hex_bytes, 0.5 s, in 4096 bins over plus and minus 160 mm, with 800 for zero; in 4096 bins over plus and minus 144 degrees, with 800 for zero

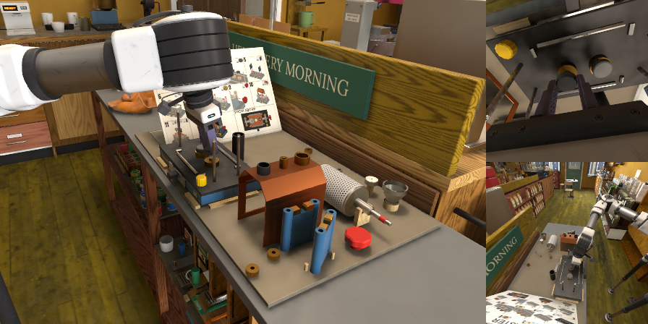R -74 389 836, 18 98 9, -50 1 87, 33. Base. Camera 494, 1 46 89, 100 -2 0

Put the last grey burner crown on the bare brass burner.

7EE81084E800800800FFF800800800
